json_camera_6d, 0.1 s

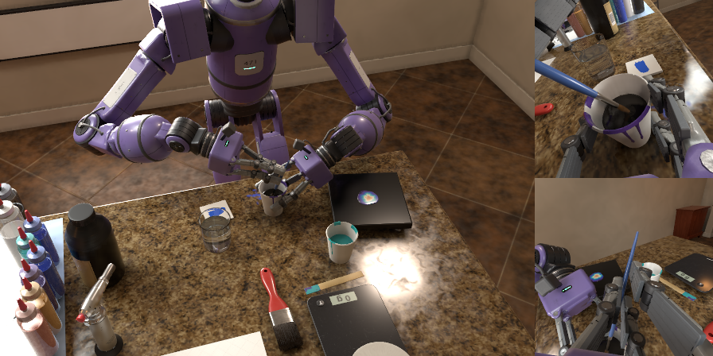R 23 -16 1291, 93 36 0, -32 83 -46, 6. L 14 53 1414, -79 61 6, -36 -54 76, 63. Camera 1042, -3 -74 -67
{"right": {"position": [0.023, -0.016, 1.291], "rotation": [0.163, -0.431, -0.888, -0.322, 0.827, -0.461], "gripper": 0.006}, "left": {"position": [0.014, 0.053, 1.414], "rotation": [-0.494, -0.587, -0.642, -0.356, -0.537, 0.765], "gripper": 0.063}}

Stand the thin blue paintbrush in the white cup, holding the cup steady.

{"right": {"position": [0.024, -0.005, 1.303], "rotation": [0.165, -0.430, -0.888, -0.324, 0.827, -0.460], "gripper": 0.000}, "left": {"position": [0.014, 0.054, 1.415], "rotation": [-0.496, -0.584, -0.643, -0.357, -0.538, 0.764], "gripper": 0.061}}
